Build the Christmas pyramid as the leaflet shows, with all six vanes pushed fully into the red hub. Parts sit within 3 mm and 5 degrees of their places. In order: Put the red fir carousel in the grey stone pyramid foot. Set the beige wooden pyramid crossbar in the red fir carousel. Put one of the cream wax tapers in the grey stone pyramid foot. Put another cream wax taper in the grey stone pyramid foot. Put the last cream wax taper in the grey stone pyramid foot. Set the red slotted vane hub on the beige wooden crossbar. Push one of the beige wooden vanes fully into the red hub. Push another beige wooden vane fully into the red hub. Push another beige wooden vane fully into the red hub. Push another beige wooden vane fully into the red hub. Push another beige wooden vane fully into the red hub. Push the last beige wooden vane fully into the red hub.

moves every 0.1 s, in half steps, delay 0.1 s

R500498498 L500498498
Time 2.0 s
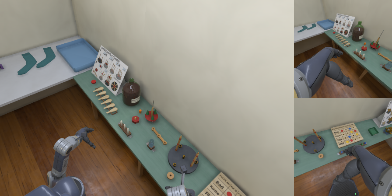C547 R554741326471587539594534492096t515488623i521606624m504606625r487607622l472604602e571722244 L436759403554582518530502405096t515512623i521394624m504394625r487393622l472396602e389789354

L502498500
R499500496 L516494507500506500500
R499500496 L541490523500512498500e500480524
L569486537498518498500e501466540
L595484546496522499500e510452557
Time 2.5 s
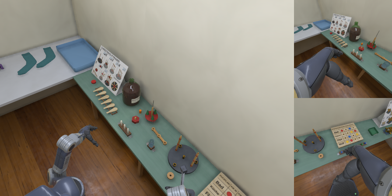C547 R554741326471587539594534492096t515488623i521606624m504606625r487607622l472604602e571722244 L444757408555582513522500402096t515512623i521394624m504394625r487393622l472396602e390785360

L623482554493526497500e520440570
L645484552493526497500e532428578
L661488547496524499500e544420578
L668492542498522500500e558410575
L668494533500516500500e569408567
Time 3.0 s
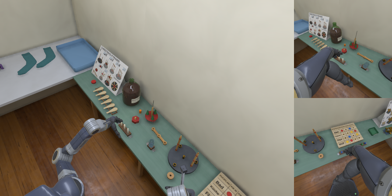C547 R554741326471587539594534492096t515488623i521606624m504606625r487607622l472604602e571722244 L485754422556583494498494400096t515512623i521394624m504394625r487393622l472396602e400764380

L659492527502510500500e575408556
L644486521506508499500e574412542
L623482517508504497500e576422529
L600478513510500496500e566432519
L577478511510500496500e550448509
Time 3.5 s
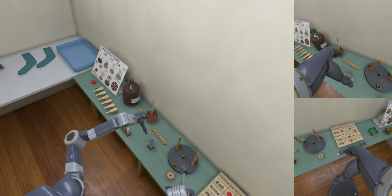C547 R554741326471587539594534492096t515488623i521606624m504606625r487607622l472604602e571722244 L521751428556583494491498400096t515512623i521394624m504394625r487393622l472396602e419741391

L552480507507500495500e535462504
L527486501506500497500
hold
hold
hold
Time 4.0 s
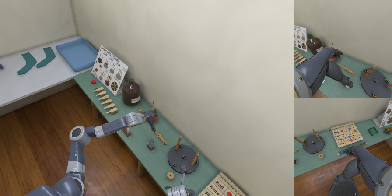C547 R554741326471587539594534492096t515488623i521606624m504606625r487607622l472604602e571722244 L529748430557582497491502400096t515512623i521394624m504394625r487393622l472396602e424735391

hold
hold
hold
L499498496
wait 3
L497498496m500503500
Li498500500m500520498r500513502l500503502
Li496500500m500547483r501546492l502524507
L500498498i495500500m502556459r502561468l506556494
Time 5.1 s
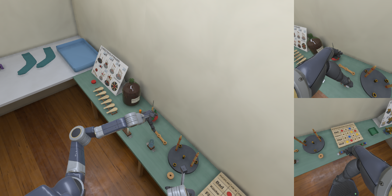C547 R554741326471587539594534492096t515488623i521606624m504606625r487607622l472604602e571722244 L529748429557582497491502400091t515512623i519394624m504417622r488411623l472402606e424736391

Lm502540454r502550450l507561465
Li498500500m502516467r501520456l504538454
Lr501504475l501510464
Ll500500488
Lm500500499
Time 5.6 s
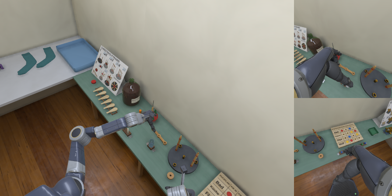C547 R554741326471587539594534492096t515488623i521606624m504606625r487607622l472604602e571722244 L529748429557582497491502400072t515512623i516395624m506457575r490460568l478462562e424736391

Rm500497500 Lr500500498l501500498
Ri498500500m500480498r500487501l500497502 Ll501500498
Ri496500500m501453483r500460494l502476507
Ri495500500m502444459r502439468l506444494 Ll500499499
Rm502460454r503449451l507439465
Ri498500500m501484467r502475453l504462454
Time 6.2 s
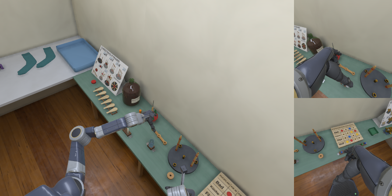C547 R554741326471587539594534492075t515488623i517605624m505551597r488552604l476561605e571722244 L529748430557582497491502400072t515512623i516395624m506457575r490460566l479461560e424736391

Rr501495474l501490464
Rm500500496l500500488
Rl501500498
Rr500500499l501500498e502514510
Rl501500498e504532522
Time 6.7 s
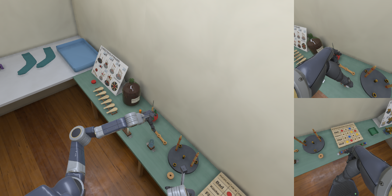C547 R554741326472587539594534492072t515488623i516605624m506544575r490540567l479538563e571723245 L529748430557582497491502400072t515512623i516395624m506457575r490460566l478461560e424736391

Re503538528
Rl500501499
hold
hold
B501500501
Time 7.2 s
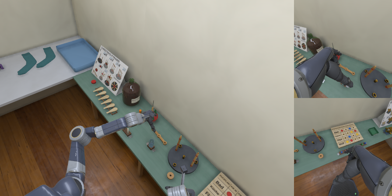C547 R554741326471587539594534492072t515488623i516605624m506544575r490540566l479539560e571728248 L529748430557582497491502400072t515512623i516395624m506457575r490460566l478461560e424736391

B506501505
B516502512
B527504520
B536505526
B543506531
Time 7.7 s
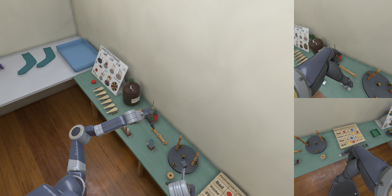C547 R557741336470587538594534496072t515488623i516605624m506544575r490540566l479539560e579728263 L527748439557582500496502400072t515512623i516395624m506457575r490460566l478461560e425736398

B548507536
B550508538
B549508537
B547507535
B542506532
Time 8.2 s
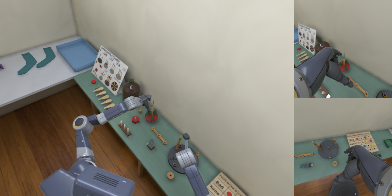C547 R563741372465587533593534509072t515488623i516605624m506544575r490540566l479539560e595728302 L519749469557582507509502400072t515512623i516395624m506457575r490460566l478461560e423736414

B535505527
B526504520
B517502512
hold
hold
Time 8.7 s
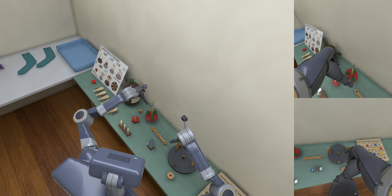C547 R564741392462587530592534517072t515488623i516605624m506544575r490540566l479539560e601727321 L513749486556582511517502401072t515512623i516394624m506457575r490460566l478461560e421736421

hold
hold
hold
hold
hold
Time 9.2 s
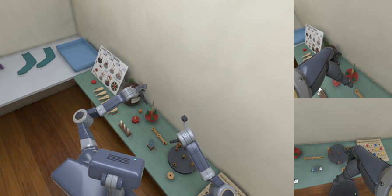C547 R564741391462587531593534517072t515488623i516605624m506544575r490540566l479539560e601728320 L513748485556582511517502401072t515512623i516394624m506457575r490460566l478461560e422736421

hold
L499500496t500499500i500501500
L505518503t500491502i500509502
L510542508t500489501i500512501
L515568516t500485501i500515501
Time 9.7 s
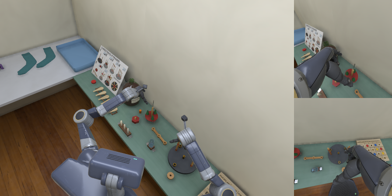C547 R564741391462587531593534517072t515488623i516605624m506544575r490540566l479539560e601728320 L514752486556582511517502401064t515507624i516400625m506457575r490460566l478461560e422738421

L518588521t500489500i500512500e515546503
L520596523t500489500i500512500e514544502
L520592521t500488500i500512500e521542502
L523578516t500488500i500512500e525542502
L528562511t500490500i500512500e529532503
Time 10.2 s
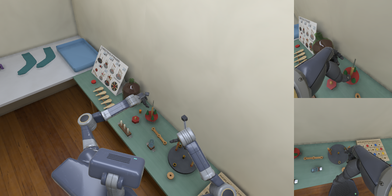C547 R564741391462587531593534517072t515488623i516605624m506544575r490540566l479539560e601728320 L519776492556582511517502401035t515488625i516421625m506457575r490460566l478461560e427750422

L525544506t500491500i500505500e527520503
L518528501t500492500i500505500e521514502
L510512498t500498499i500505499m500500499l500500499e514510502
Lt500499500i499502500e506502501
L498498498t500496499i500504499
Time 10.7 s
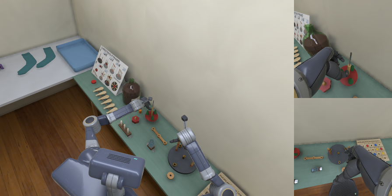C547 R564741391462587531592534517072t515488623i516605624m506544575r490540566l479539560e601728320 L524785494556582511517502401018t515477624i516432625m506457574r490460566l478461560e431754422

Lt501489498i501509498m500500498r500500498l501500498
Lt500498500i500502500m500500501r500501500l501500500
Lt499502501i499496501r500500501
Lt499505501
hold
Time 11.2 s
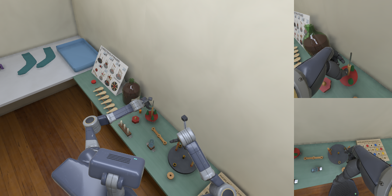C547 R564741391462587531593534517072t515488623i516605624m506544575r490540566l479539560e601728320 L524785494556582511517502401014t515474624i515433625m506457574r490460566l479461559e431754422

hold
hold
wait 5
L508508499
L516520501
L518524501
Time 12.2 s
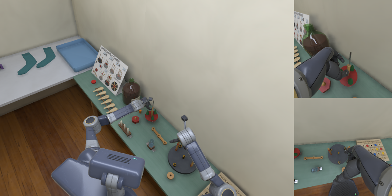C547 R564741391462587531593534517072t515488623i516605624m506544575r490540566l479539560e601728320 L526787494556582511517502401017t515476624i515431625m506457575r490460566l479461559e433755423

L516520501
L512514500
L510512498
L506506499
hold
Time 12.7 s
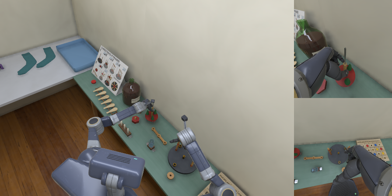C547 R564741391462587531593534517072t515488623i516605624m506544575r490540566l479539560e601728320 L529792495556582511517502401017t515476624i515431625m506457575r490460566l479461559e436757423

L500498498
hold
Lt500496500i500504500
Lt500495500i500505500
Lt500495500i500505500
Lt500496500i500506500
Lt500496500i500505500
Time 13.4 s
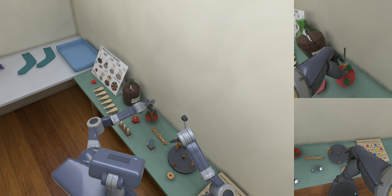C547 R564741391462587531593534517072t515488623i516605624m506544575r490540566l479539560e601728320 L529792495556582511517502401009t515470624i515436626m506457575r490460566l479461559e436757423

Li501506500
Lt500496500i501506500
Lt500496500i501506500
Lt500499500i500503499
Lt501494498i501507497m500500498r500500498l500500499
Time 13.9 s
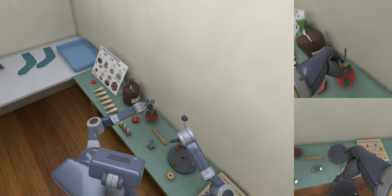C547 R564741391462587531593534517072t515488623i516605624m506544575r490540566l479539560e601728320 L529792495556582511517502401003t515468625i516442626m506457575r490460566l479461559e436757423

R500500498 Lt501489496i502511495m500500497r500500497l500500497
Lt501486495i502512495m500500497
Li502512496m500500497r500500497
Lt501487496m500500497r500500497l501499498
L499494496m500500497l501499498
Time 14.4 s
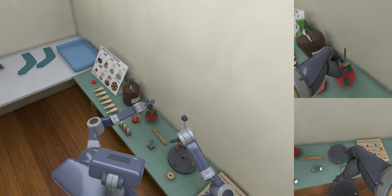C547 R564741391462587531592534517072t515488623i516605624m506544575r490540566l479539560e601728320 L529792495556582511517502401002t515466624i516443625m506457570r490460562l479461556e436757423

L499484496m500500497r500500497l501499498
L500472498m500500497l500500498e503484504
L500466498m500500497r500499497l500500498e501478504
L500462498
L500462498m500500497r500499498l500499498
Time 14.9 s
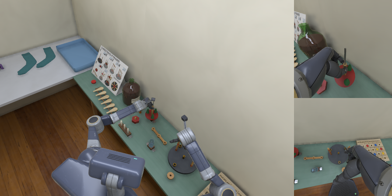C547 R564741391462587531593534517072t515488623i516605624m506544575r490540566l479539560e601728320 L529785495556582512517502401002t515466624i516443626m506456566r490459558l479460553e436753424

L499466496
L499478496m500499498r500499498
hold
hold
Lt502488496m500499499r499499499l500499499
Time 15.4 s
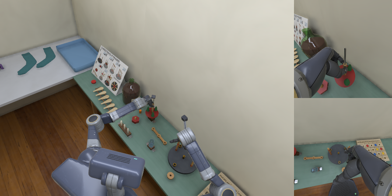C547 R564741391462587531592534517072t515488623i516605624m506544575r490540566l479539560e601728320 L529781495556582511517502401002t515466624i516443626m506455563r490458556l478459551e436751424

R501500496 L499496496
R511504492503494495500e508494478 L505488481
R524510488506488489500e516484453 L514476463
R539518479507482483500e523492433 L521462437502504500500
R550524473508476478500e524516429 L526454418500506500500
R554528472510472478500e522534427 L527458408500510500500
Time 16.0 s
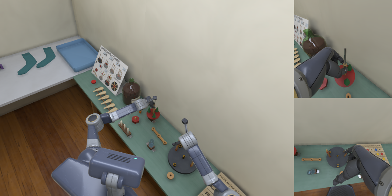C547 R571745389468590531593524528072t515488623i516605624m506544575r490540566l479539560e605727307 L532775485556582511515503401003t515466624i516443626m506455563r490457556l478458550e435748424

R554528474512472478500 L525462402500514500500e494482501
R555528476512474476500 L521468401498514500500e496486501
R552528475512474476500 L519472399498514500500e504490501
R552528475512474476500 L519478399500514500500e502490502
R554528474512474476500 L520484397500514500500e509490503
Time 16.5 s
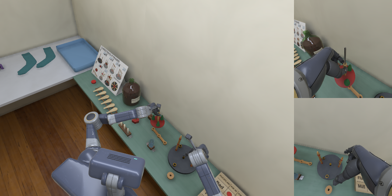C547 R587753382480592534585499553072t515488623i516605624m506544575r490540566l479539560e608741285 L539766458557582504504503400003t515466624i516443626m506455563r490457556l478458550e434744424

R554528474510474476500 L520488397498512500500e521492504
R554528474510474476500 L520490397498508500500e531492505
R552528475512474476500 L522496397500506500500e541492505
R552526475512474476500 L526500396e554488505
R552530473512472478500 L531508399498498500500
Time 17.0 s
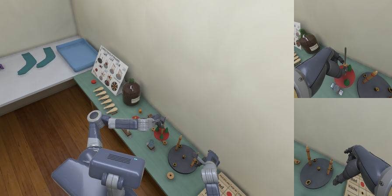C547 R602761376492591540566475571072t515488623i516605624m506544575r490540566l479539560e602758265 L545764430558582500496503400003t515466624i516443626m506455563r490457556l478458550e444742426

R554528474512472476500 L538508402498494500500
R554528474510474476500e460546458 L549512408500492500500e608486489
R552530475510474476500e462542466 L558516417500488500500e618486479
R552530475512472476500e465542476 L572518435500484500500e624494466
R554528474512474476500 L586518457500482500500e618498457
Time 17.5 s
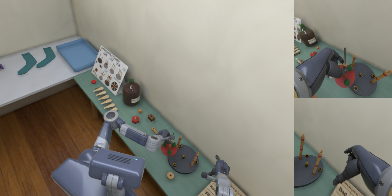C547 R618769369501588548538455581072t515488623i516605624m506544575r490540566l479539560e591771254 L559768405557582504504502400003t515466624i516443626m506455563r490457556l478458550e474739421

R554526474512474476500 L595514487500484500500e598498454
R547526478510476476500 L593512512500488498500t503488497e576500458
R534518484507482481500 L576518527500492498500
R519510491504488487500 L554522531500494498500
L526524522
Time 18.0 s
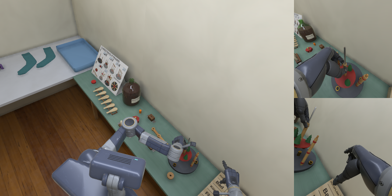C547 R631776364506582557512443581072t515488623i516605624m506544575r490540566l479539560e587780256 L583773405557582511517502401003t516466624i516443626m506455563r490457556l478458550e493741411

R498500498500498498500 L503522508
L496512501
hold
hold
hold
